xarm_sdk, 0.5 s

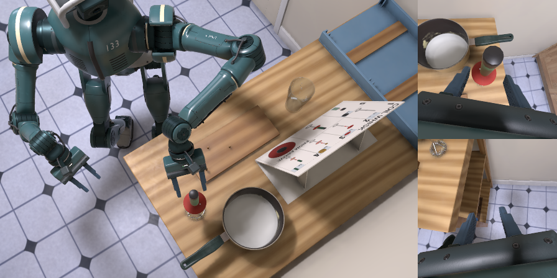R 493 -39 90, 39 48 -78, 77 -64 -1, 45. L 554 293 225, 59 15 -79, 23 -97 -2, 65. Base. Camera 793 324 1331, -33 2 -94, 3 100 1
right.set_servo_cartesian([492.7, -39.1, 90.4, -179.2, -38.6, 49.6])
right.set_gripper_position(347)
left.set_servo_cartesian([554.0, 293.3, 225.0, -178.9, -37.7, 12.6])
left.set_gripper_position(501)
base.move(0.0, 0.0, 0.0)

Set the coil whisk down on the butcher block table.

right.set_servo_cartesian([492.6, -39.2, 90.3, -179.2, -38.6, 49.6])
left.set_servo_cartesian([514.2, 283.5, 237.7, -178.8, -37.6, 12.6])
left.set_gripper_position(498)
